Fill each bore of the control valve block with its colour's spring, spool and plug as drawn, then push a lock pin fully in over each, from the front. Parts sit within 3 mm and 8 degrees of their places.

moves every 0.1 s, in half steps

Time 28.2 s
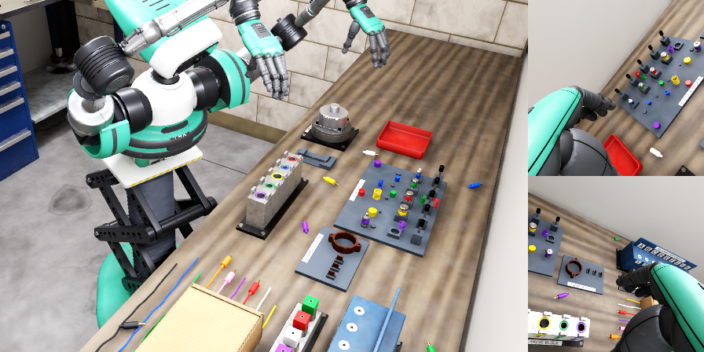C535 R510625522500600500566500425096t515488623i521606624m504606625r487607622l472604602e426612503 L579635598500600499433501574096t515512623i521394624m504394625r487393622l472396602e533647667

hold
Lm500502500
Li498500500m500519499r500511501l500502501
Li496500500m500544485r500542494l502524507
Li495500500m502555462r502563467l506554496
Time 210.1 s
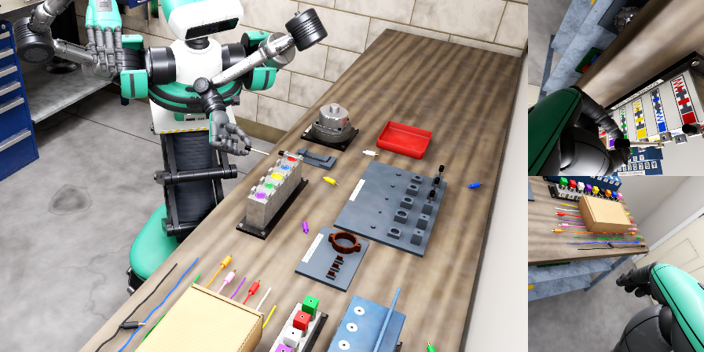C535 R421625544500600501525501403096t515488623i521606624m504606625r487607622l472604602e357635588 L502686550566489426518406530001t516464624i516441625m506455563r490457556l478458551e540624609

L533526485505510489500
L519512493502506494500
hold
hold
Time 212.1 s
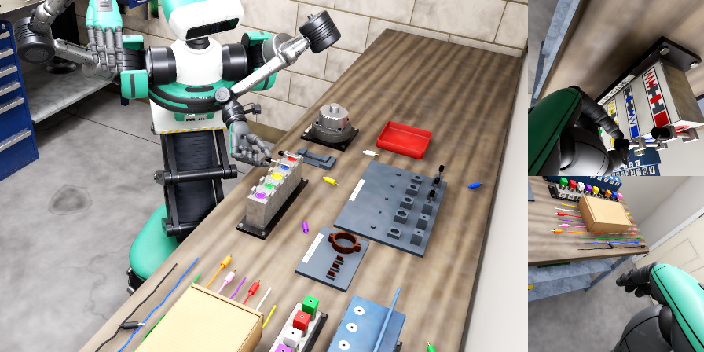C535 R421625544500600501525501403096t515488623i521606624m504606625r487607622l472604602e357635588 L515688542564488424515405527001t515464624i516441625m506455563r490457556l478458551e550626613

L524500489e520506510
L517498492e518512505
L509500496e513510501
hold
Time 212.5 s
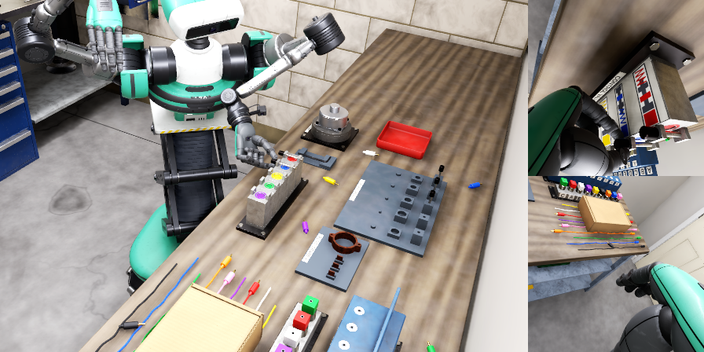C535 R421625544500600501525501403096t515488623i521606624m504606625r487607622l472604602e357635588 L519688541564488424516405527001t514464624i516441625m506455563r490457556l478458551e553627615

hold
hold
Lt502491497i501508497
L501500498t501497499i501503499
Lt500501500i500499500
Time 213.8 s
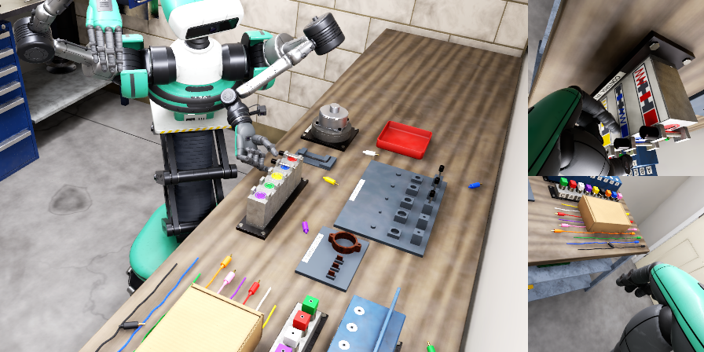C535 R421625544500600501525501403096t515488623i521606624m504606625r487607622l472604602e357635588 L519688541564488424515405527015t514473625i515430626m507457569r490459561l478460555e554628615

L458488521495492511500i501500500m500500502r500500502
L457472523493484519500i500504500m500500505r500500502l500499503
L475458517491480525500i500505500r500500502l500500502
L522450502490478527500m500500502r500500502
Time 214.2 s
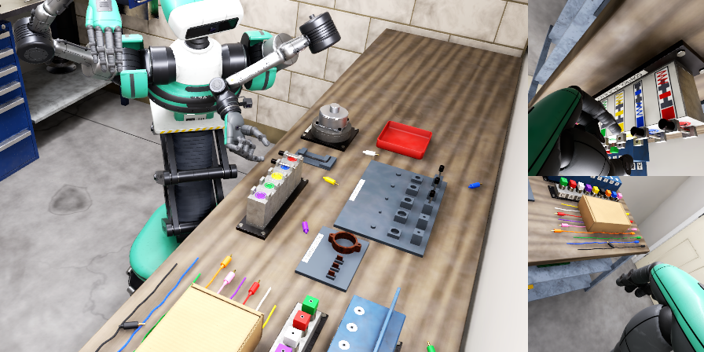C535 R421625544500600501525501403096t515488623i521606624m504606625r487607622l472604602e357635588 L512682545573495432526410535014t515473625i515432626m507457573r490459564l478461559e551626613

L567448488488478526500m500500501r500500502
L593460480490480524500r500500502e562512556
L597476478491482522500e557518552
L583490481491480522500
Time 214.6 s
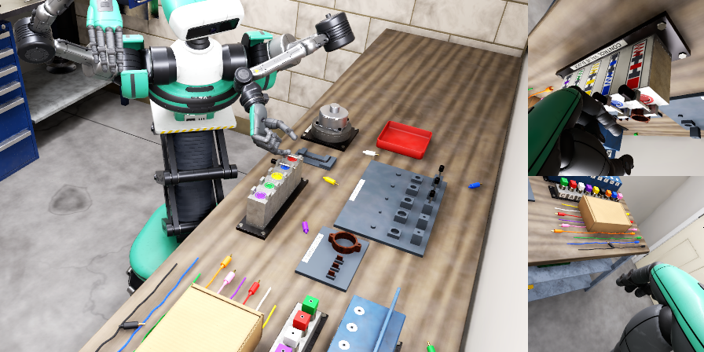C535 R421625544500600501525501403096t515488623i521606624m504606625r487607622l472604602e357635588 L532675541583504444535418546013t515473625i515433626m507457574r490459566l479461559e562629624

L567494483490478527500
L562498485489476529500
L566500482489476529500
L573502482487476528500
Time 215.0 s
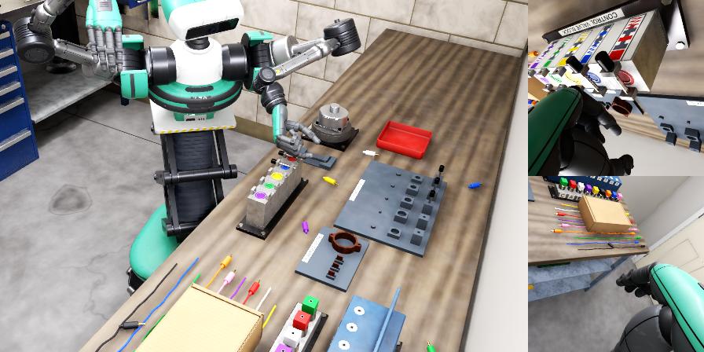C535 R421625544500600500525500403096t515488623i521606624m504606625r487607622l472604602e357635588 L544675539588517456542429557013t515473625i515433626m507457574r490459566l479461559e570634629

L577504483489476529500
L580504482489476529500e523522524
L583506481489476529500e522520526
L586506481487478528500e521524523
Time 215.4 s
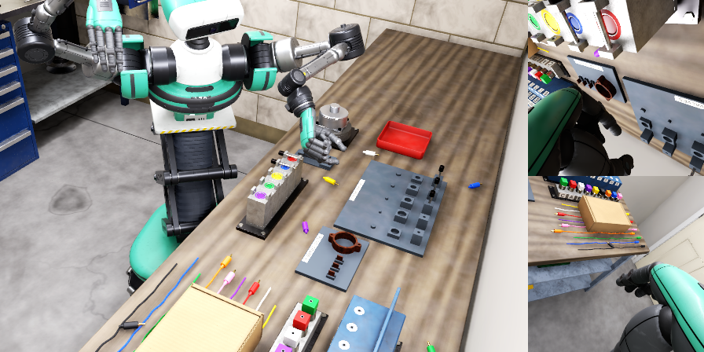C535 R421625544500600500525501403096t515488623i521606624m504606625r487607622l472604602e357635588 L563677535589535471544445571013t515473625i515433626m507457574r490459566l479461559e575639634

L587508479487478528500e519526519
L588506480487476528500e515524514
L588508480489476529500e512522510
L588506480488476530500e510520506
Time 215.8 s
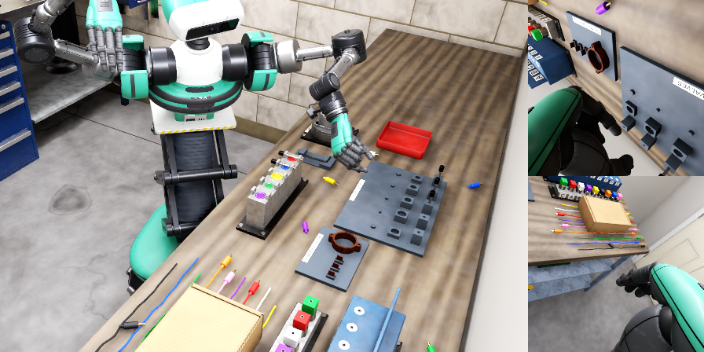C535 R421625544500600500525501403096t515488623i521606624m504606625r487607622l472604602e358635588 L581679531584551483541460582013t515473625i515433626m507457574r490459566l479461559e578644637

L588506480487476528500e506516502
L590506481487476528500e503514495
L590506481487478528500e501510491
L590506481489478529500e499512487
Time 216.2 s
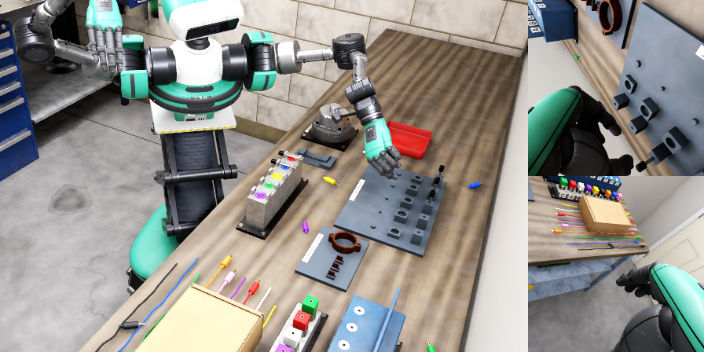C535 R421625544500600501525501403096t515488623i521606624m504606625r487607622l472604602e357635588 L600682527574567492533476591013t515473625i515433626m507457574r490459566l479461559e579647636

L590508481489476529500
L590506481487476528500
L587508482487476528500
L576510484487476528500
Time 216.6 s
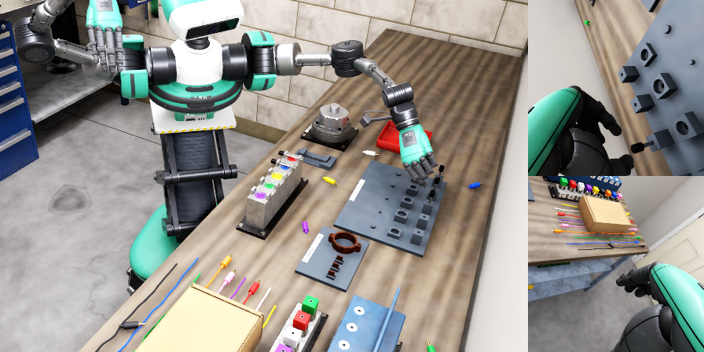C535 R421625544500600500525501403096t515488623i521606624m504606625r487607622l472604602e357635588 L616684523560580497522488597013t515473625i515433626m507457574r490459566l479461559e577651629

L560512488488476526500
L535516494490478524500
L513516499489480521500
L504514500492486516500
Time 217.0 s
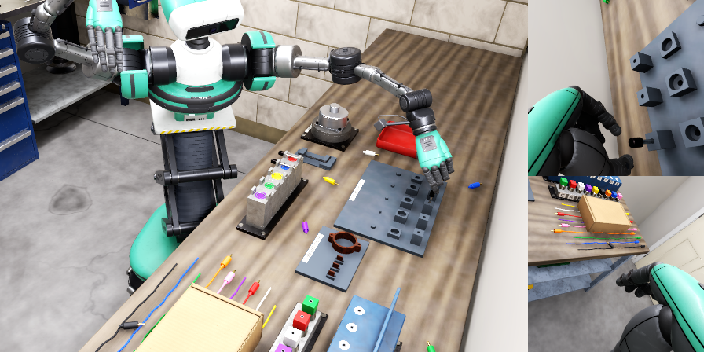C535 R421625544500600501525501403096t515488623i521606624m504606625r487607622l472604602e357635588 L623688522543590499506499600013t515473625i515433626m507457574r490459566l479461559e575654623

L502508501495492511500
L500504500497496505500
hold
hold
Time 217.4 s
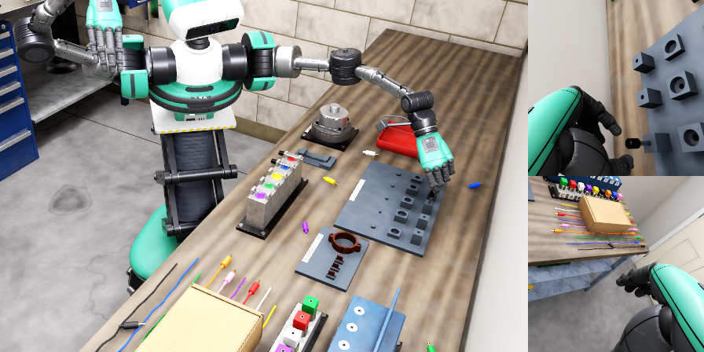C535 R421625544500600501525501403096t515488623i521606624m504606625r487607622l472604602e357635588 L623689522540592498503501600013t515473625i515433626m507457574r490459566l479461559e575655623

hold
hold
L498512499t500495500i500505500
L498522499
L497520501t500495500i500506500
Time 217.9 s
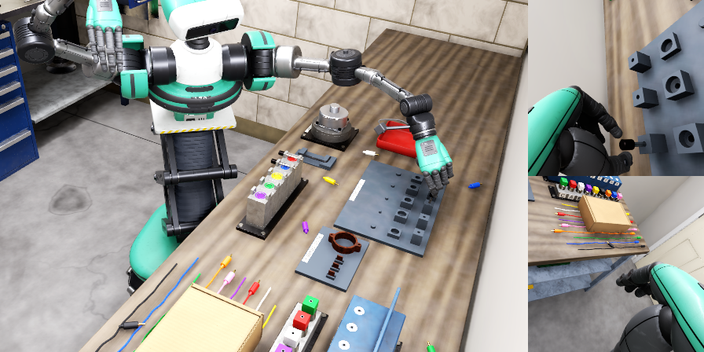C535 R421625544500600501525501403096t515488623i521606624m504606625r487607622l472604602e357635588 L623692521540592498503501600007t515469625i515437626m507457574r490459566l479461559e575656623

L499510502t500495500i501506500
L500504500t500495500i501506500
Lt500495500i501506500
L500500500t500497499i500503499
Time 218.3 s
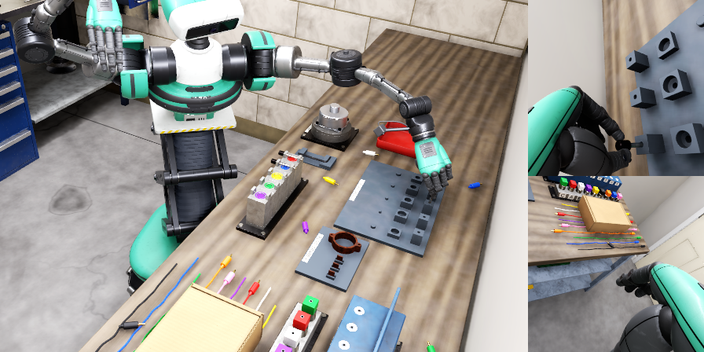C535 R421625544500600501525501403096t515488623i521606624m504606625r487607622l472604602e357635588 L623693521540592498503501600002t515466625i516441626m507457574r490459566l479461559e576656624

Lt501493497i501507497m500500499r500500499l500499499
Lt501489496i502511496m500500497r500500497l501500497
Lt501488496i502511496l501499497
L499496502i502511496m500500497r500500497
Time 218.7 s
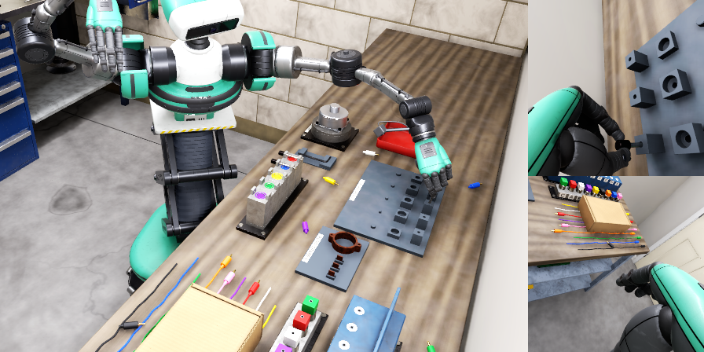C535 R421625544500600501525501403096t515488623i521606624m504606625r487607622l472604602e357635588 L623693521540592498503501600001t515465624i516442626m507457572r490459563l479461557e576656624

L499476502m500500497r500500497l501500498
L499454502m500500497l500500498e492476490
L492436502501502498500m500500497r500500497l500500498
L477432502502504494500
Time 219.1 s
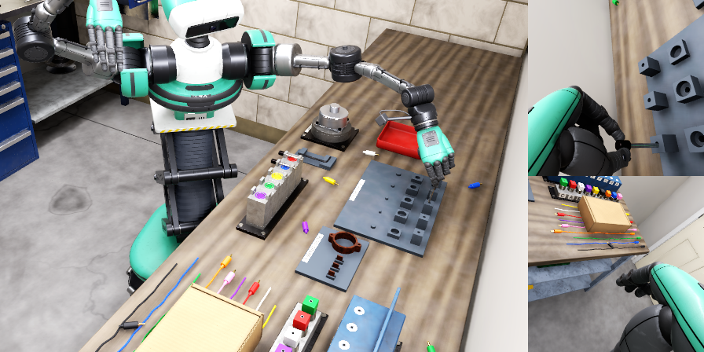C535 R421625544500600500525501403096t515488623i521606624m504606625r487607622l472604602e357634588 L622683522541591498504500600001t515465624i517442625m507456568r490459560l479460554e574652623

L446458506502508485500m500500497r500499497l500499498
L417482512503514476500
L397496518505518470500m500500497r500499498l500499498e522484559
L388498519506520468500e513484546
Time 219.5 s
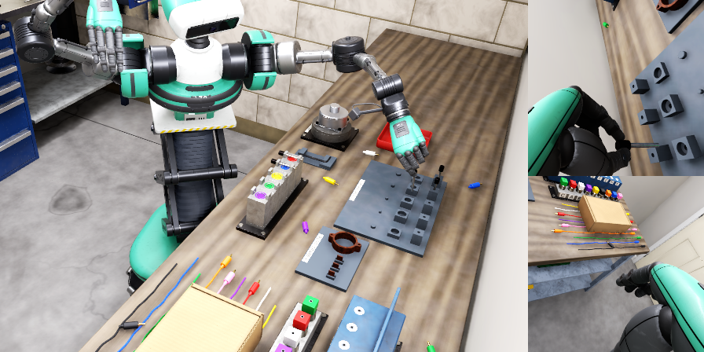C535 R421625544500600501525501403096t515488623i521606624m504606625r487607622l472604602e357635588 L605679524557582495514496599001t515465624i517442625m507456564r490458557l478459552e578648632

L383500521506520468500e506482532
L382496518504520467500t502489496m500499499r499499499l500499499
L381500520505520465500
L382500518505520465500
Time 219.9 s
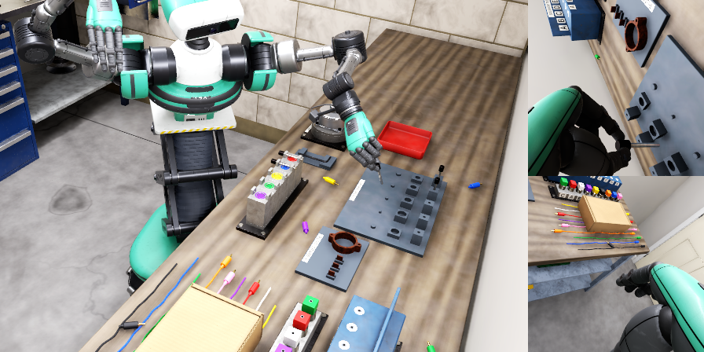C535 R421625544500600501525501403096t515488623i521606624m504606625r487607622l472604602e358635588 L581678528575565488526488596001t516465624i517442625m507456563r490458556l478458551e579645637

L384500519507520467500e488476490
L386500520507520467500e479470477
L386498520505520465500e475468472
L386500520504520467500e469470464
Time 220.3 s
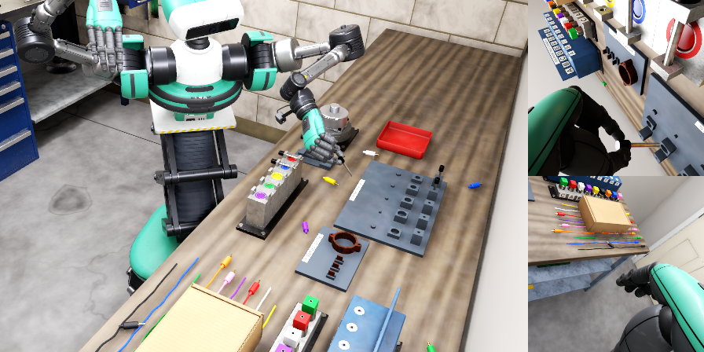C535 R421625544500600501525501403096t515488623i521606624m504606625r487607622l472604602e357635588 L561677532585548479534479592001t516465624i517442625m507455563r490458556l478458551e575640633

L386500520504520467500e461468457
L388500519505518465500e453464451
L388498519505518465500e443462448
L388500519505520465500e436462448
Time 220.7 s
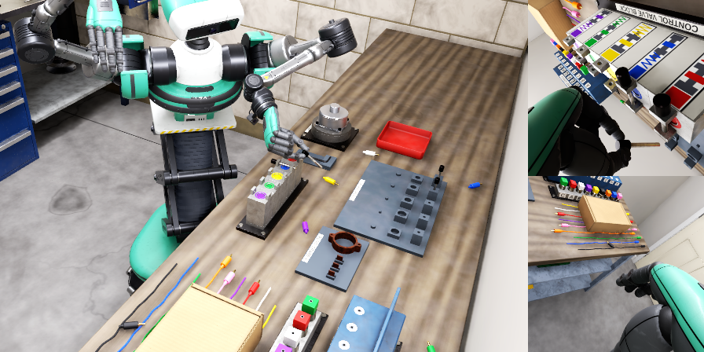C535 R421625544500600501525501403096t515488623i521606624m504606625r487607622l472604602e358635588 L534676536591524467540465585001t516465624i517442625m507455563r490458556l478458551e565633623

L388498519505520465500
L388498519505520465500
L390500521505520465500
L390500521504520467500e408478454
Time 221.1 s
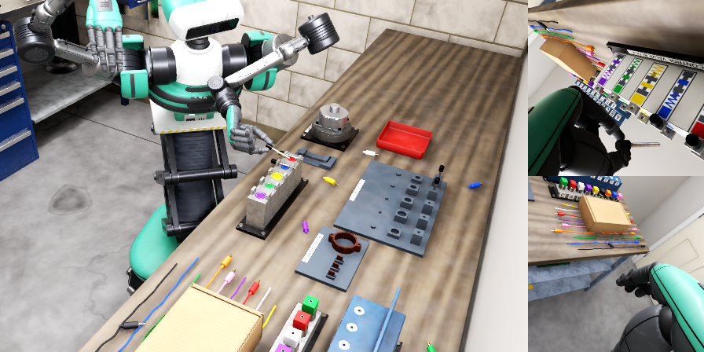C535 R421625544500600501525501403096t515488623i521606624m504606625r487607622l472604602e357635588 L511676540589502454541452577001t516465624i517442625m507455563r490458556l478458551e549627612

L393500520504518467500e404478461
L398502519505518465500e405484466
L424514511505520465500e424496474
L461528499505520465500e450502482
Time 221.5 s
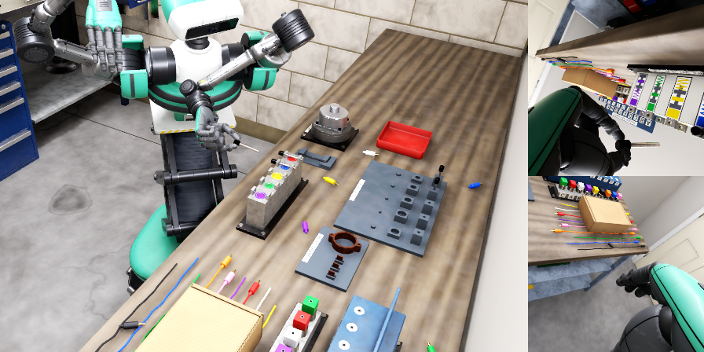C535 R421625544500600501525501403096t515488623i521606624m504606625r487607622l472604602e357635588 L492677542580483442538439570001t516465624i517442625m507455563r490458556l478458551e531623605

L506546487504520467500e494524480
L540558478504518472500e539550475
L549554479504514479500e556558479
L537540486502508485500e547550485
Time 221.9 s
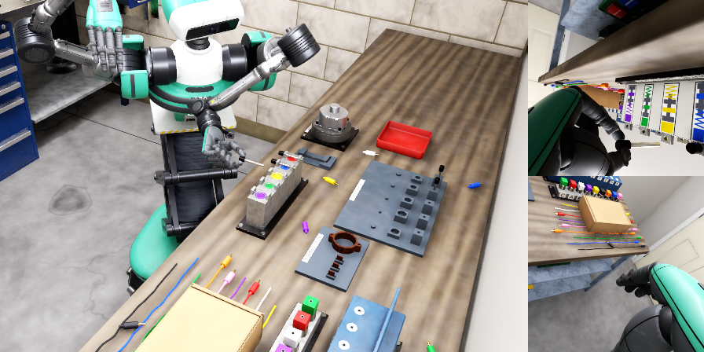C535 R421625544500600501525501403096t515488623i521606624m504606625r487607622l472604602e357635588 L498687538568470433533431564001t516465624i517442625m507455563r490458556l478458551e535632600

L519518493501504491500e528526494
L506506499e514514497
Le504500500
hold
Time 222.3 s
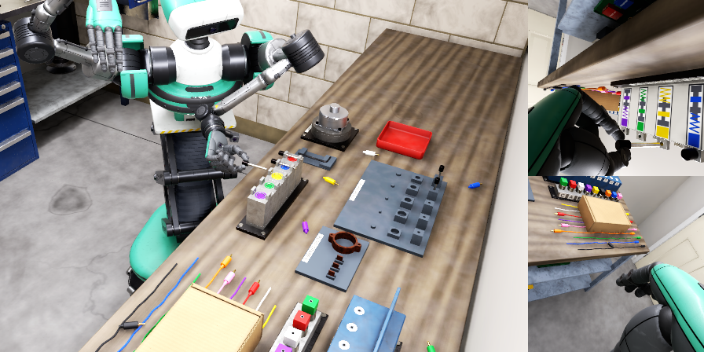C535 R421625544500600500525500403096t515488623i521606624m504606625r487607622l472604602e357635588 L499689537567469432532430564001t516465624i517442625m507455563r490458556l478458551e538636599

hold
L504500498
L507500493
L511500490t502489497i501511496r500499500
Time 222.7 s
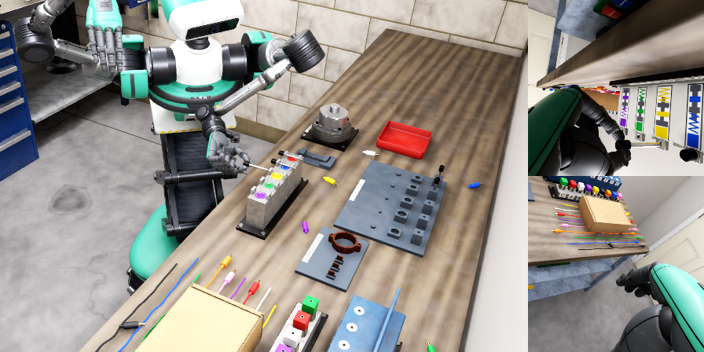C535 R421625544500600501525501403096t515488623i521606624m504606625r487607622l472604602e357635588 L500689536567469433532430564001t516465624i517442625m507455563r490458556l478458551e538635600

L514500492
L512500496
hold
hold
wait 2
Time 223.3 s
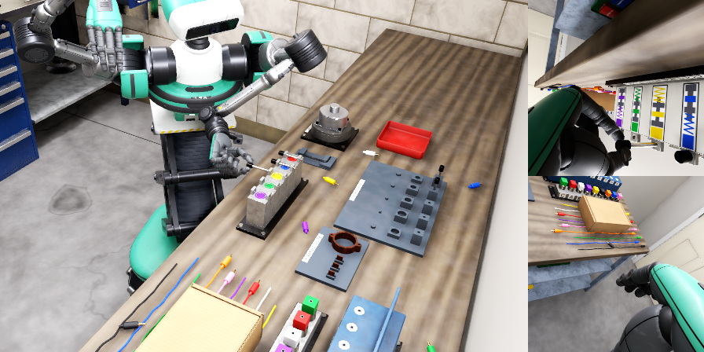C535 R421625544500600501525501403096t515488623i521606624m504606625r487607622l472604602e357635588 L502689535567469433532430564001t516465624i516442625m507455563r490457556l478458551e540635600

L509498496501504503500
L521496492502506504500
L531496489
L532498487
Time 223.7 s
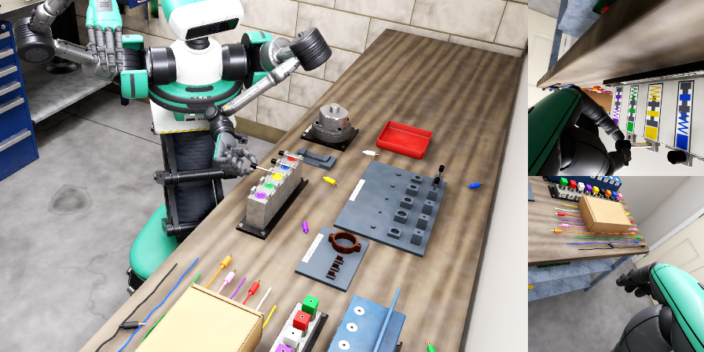C535 R421625544500600501525501403096t515488623i521606624m504606625r487607622l472604602e357635588 L506689534566470431534430562001t516465624i516442625m507455563r490457556l478458551e544635603

L531500484
L530500483
L525500487
L517500492
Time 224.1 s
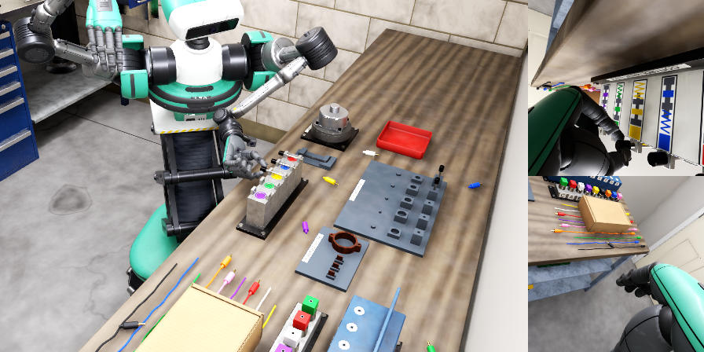C535 R421625544500600501525501403096t515488623i521606624m504606625r487607622l472604602e357635588 L512689530566470431534430563001t516465624i516443625m507455563r490457556l478458551e548635605

L509500496
hold
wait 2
Lt501494498i501506498
L501498498t500501500i500501500
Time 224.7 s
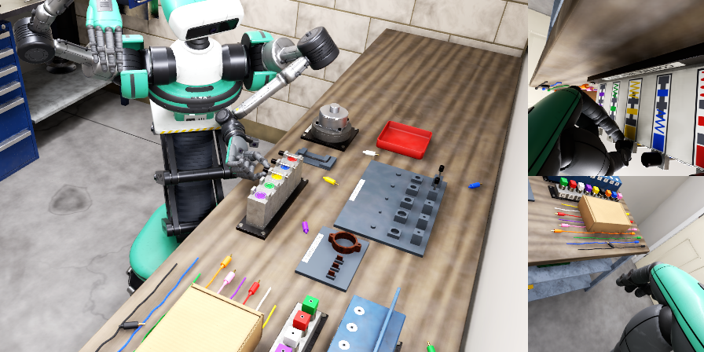C535 R421625544500600501525501403096t515488623i521606624m504606625r487607622l472604602e357635588 L513689530566470431534430562001t516465624i516442625m507455563r490457556l478458551e549635606

Li500499500
Lt500501500i500498500
Lt500502500i500498500
Lt500503500i499497500
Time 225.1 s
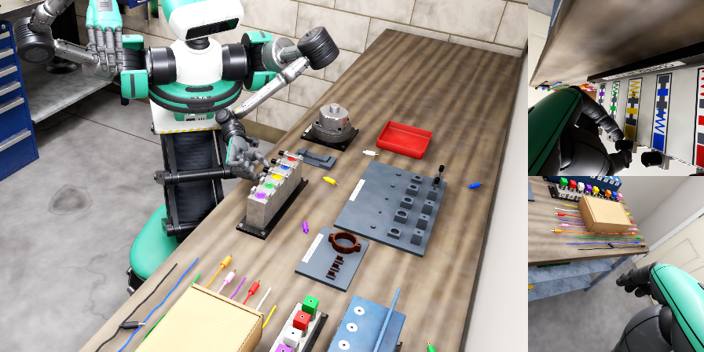C535 R421625544500600501525501403096t515488623i521606624m504606625r487607622l472604602e357635588 L513688530566470431534430562004t516467624i516441625m507455563r490457556l478458551e549635606

Lt500506500i499494500m500500502r500502503l500501503
Li499494500m500501507r500501503
Lm500500505r500502507l501502506
L496500502t499501500i500498500m500500503r500501505l501501503
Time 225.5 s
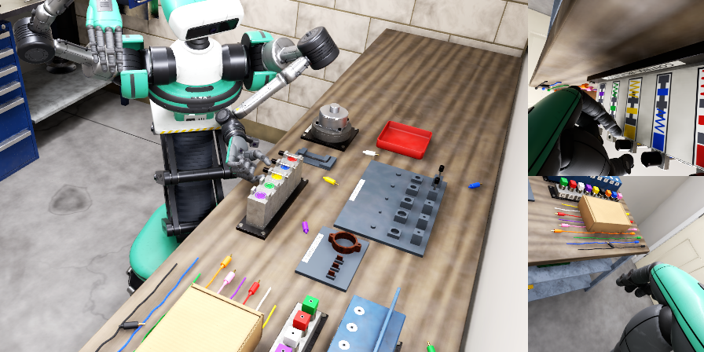C535 R421625544500600501525501403096t515488623i521606624m504606625r487607622l472604602e357635588 L513688530566470431534430562012t516473624i515434625m507456568r490458559l478459554e549635606

L476496511500498504500m499500502r500500504l500500503
L457488523498494511500r500500502l500500502
L467472526495488518500m500500502r500500502e480490494
L492458524493482526500m500500502e500490507
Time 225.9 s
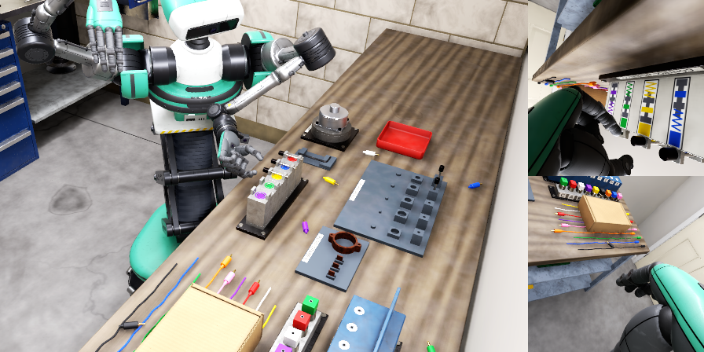C535 R421625544500600501525501403096t515488623i521606624m504606625r487607622l472604602e357635588 L508686533570474434537433565014t515473624i515433626m506456570r490459565l478460558e546634604

L535450512492478531500m500500502r500501501l501500501e532492527
L572452505491478532500m500500502e563498547
L595462499494480529500m500500502e572504558
L598474498495482527500m500500502l500501501e569508560
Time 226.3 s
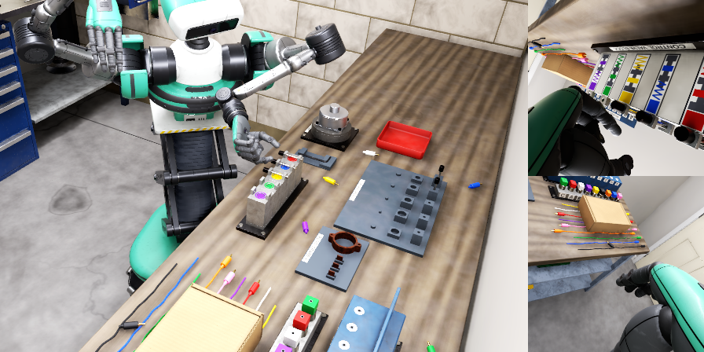C535 R421625544500600501525501403096t515488623i521606624m504606625r487607622l472604602e357635588 L520677535584489446540445574014t515474624i515433626m506457573r490460566l479460559e557634613

L583486500494480529500
L564490500492478531500
L556494497492478531500
L561496496492478531500
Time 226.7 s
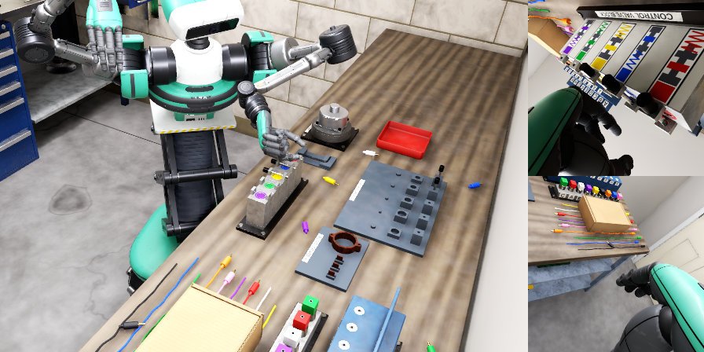C535 R421625544500600501525501403096t515488623i521606624m504606625r487607622l472604602e357635588 L536676536591506460539458582014t515474624i515433626m506457574r490460566l478461560e566637621

L565498498492478531500
L569500499491478532500e529518533
L572502498491478532500e528518534
L577500499492478531500e529520537
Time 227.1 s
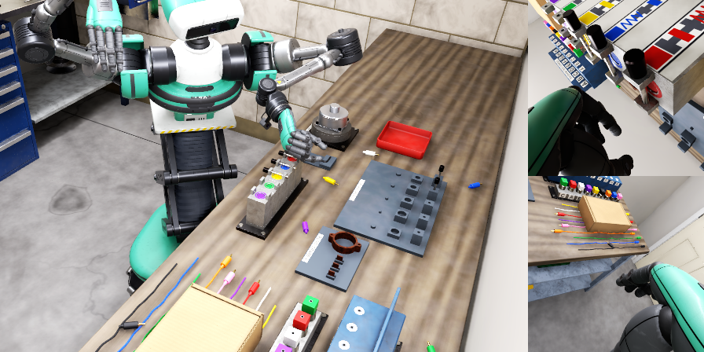C535 R421625544500600500525500403096t515488623i521606624m504606625r487607622l472604602e357635588 L551676536593526473533472590014t515474624i515433625m506457574r490460566l478461560e573641628

L578504500494478532500e527524536
L581502499493478533500e524520537
L583502500491478532500
L583502500492478531500
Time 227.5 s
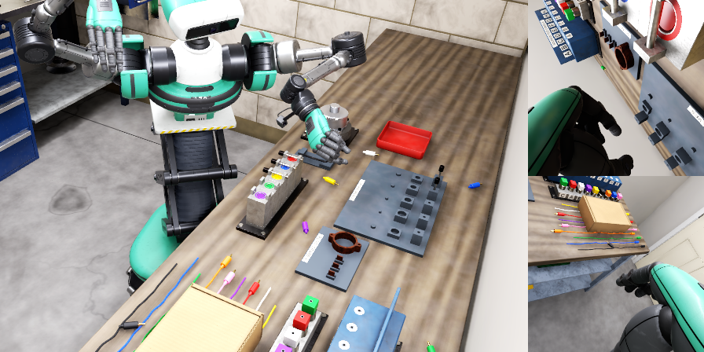C535 R421625544500600500525500403096t515488623i521606624m504606625r487607622l472604602e357635588 L567678536588546486524483596014t515474624i515433626m506457574r490460566l478461560e578646635

L582506502494478532500
L583504500491478532500
L584504498491478532500
L584502498492478531500
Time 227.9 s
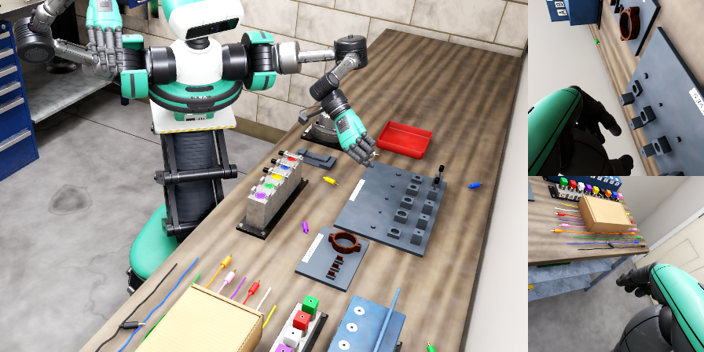C535 R421625544500600501525501403096t515488623i521606624m504606625r487607622l472604602e357635588 L582679536577563495513492599014t515474624i515433626m506457574r490460566l478461560e581650640

L583504500492478531500e504504512
L584504501492478531500
L584502501492478531500
L584506501492478531500
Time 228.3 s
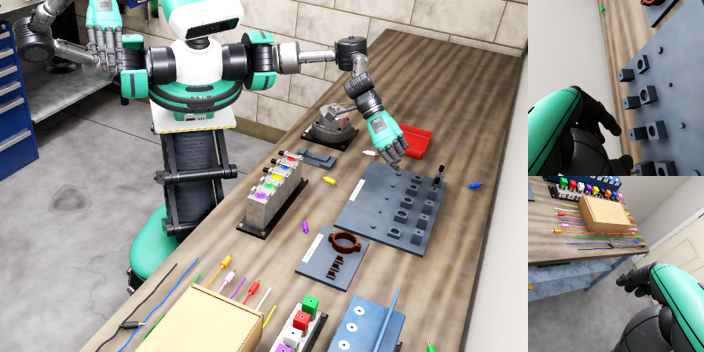C535 R421625544500600500525501403096t515488623i521606624m504606625r487607622l472604602e357635588 L601681536558581504496498600014t515474624i515433626m506457574r490460566l478461560e582652642

L584504501491478532500
L586506502491478532500
L584504501492478531500
L584504501494478529500
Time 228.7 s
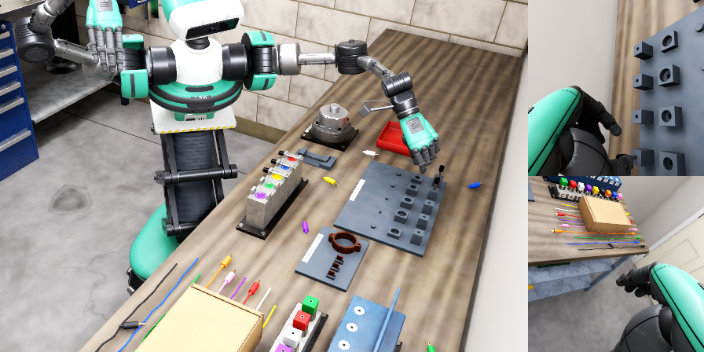C535 R421625544500600500525500403096t515488623i521606624m504606625r487607622l472604602e357635588 L618683536536593507481501598014t515474624i515433625m506457574r490460566l478461560e582654638

L577508501493480526500
L564514503492482524500
L541522502496490514500
L518524502e498502496
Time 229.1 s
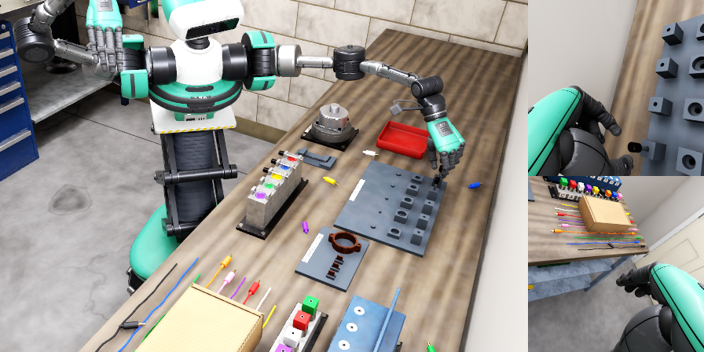C535 R421625544500600500525501403096t515488623i521606624m504606625r487607622l472604602e357635588 L630686537519598506469500595014t515474624i515433626m506457574r490460566l478461560e579655631

L503516499
hold
hold
hold
